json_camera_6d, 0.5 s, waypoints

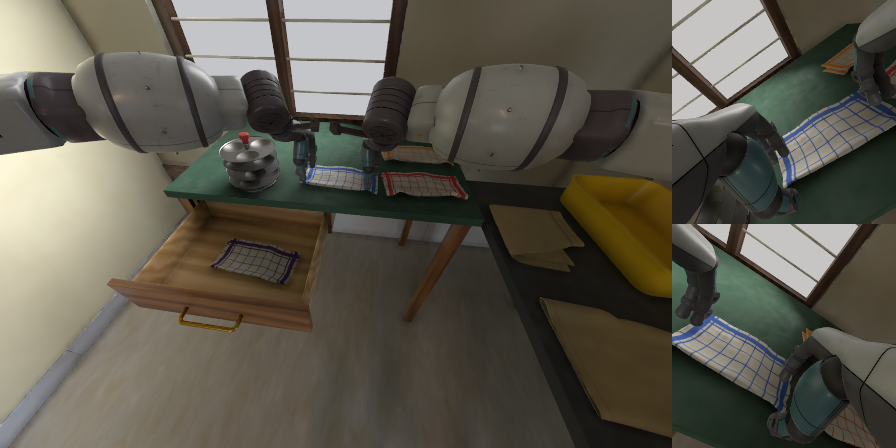R 94 -138 645, -1 67 74, 18 -73 66, 49, tips 21 23 153, 30 93 154, 6 93 154. L -90 -166 671, 3 68 74, -19 73 -66, 49, tips 21 -23 153, 30 -93 155, 6 -93 155. Base. Head 7 46. Camera 1236, 0 -70 -72
{"right": {"position": [0.094, -0.138, 0.645], "rotation": [-0.983, -0.140, 0.118, 0.183, -0.728, 0.661], "gripper": 0.049, "thumb": [0.021, 0.023, 0.153], "index": [0.030, 0.093, 0.154], "middle": [0.006, 0.093, 0.154]}, "left": {"position": [-0.090, -0.166, 0.671], "rotation": [0.981, 0.124, -0.151, -0.194, 0.727, -0.659], "gripper": 0.049, "thumb": [0.021, -0.023, 0.153], "index": [0.030, -0.093, 0.155], "middle": [0.006, -0.093, 0.155]}, "base": [0.000, 0.000, 0.000], "head": [0.119, 0.800]}

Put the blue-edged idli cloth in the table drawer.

{"right": {"position": [0.096, -0.146, 0.657], "rotation": [-0.981, -0.146, 0.124, 0.192, -0.726, 0.660], "gripper": 0.049, "thumb": [0.021, 0.023, 0.153], "index": [0.030, 0.093, 0.154], "middle": [0.006, 0.093, 0.154]}, "left": {"position": [-0.088, -0.175, 0.682], "rotation": [0.980, 0.125, -0.152, -0.194, 0.730, -0.655], "gripper": 0.049, "thumb": [0.021, -0.023, 0.153], "index": [0.030, -0.092, 0.155], "middle": [0.006, -0.093, 0.155]}, "base": [0.000, 0.000, 0.000], "head": [0.118, 0.800]}
